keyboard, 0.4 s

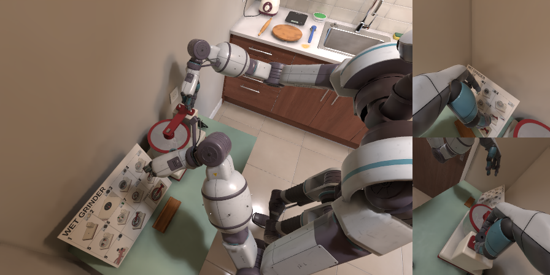R -42 739 735, 0 100 1, -45 1 -89, 12, tips 21 36 152, 23 82 154, 9 56 79. L -136 665 366, -36 82 45, 80 2 60, 45, tips 21 -13 153, 21 -103 155, 9 -54 93. Base. Camera 1030, 4 81 59, 100 -4 0

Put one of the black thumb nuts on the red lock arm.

R> f5 s1 x12
